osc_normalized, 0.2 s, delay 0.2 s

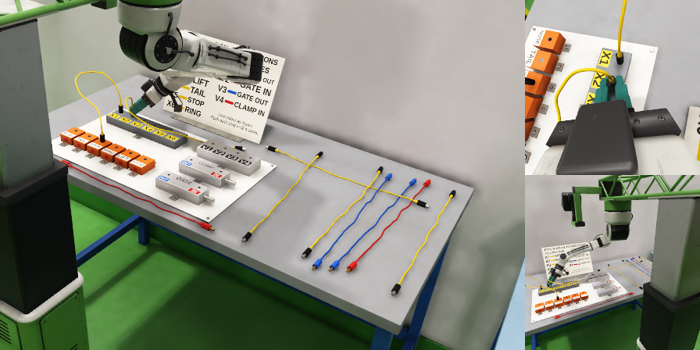R 710 393 918, -29 66 -70, 92 40 0, 15. Base. Camera -672 -840 1813, 75 39 -53, 50 -86 8

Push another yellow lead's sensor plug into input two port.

[0.000, 0.000, 0.000, 0.000, 0.000, 0.000, 1.00, 0.000, 0.000, 0.000]
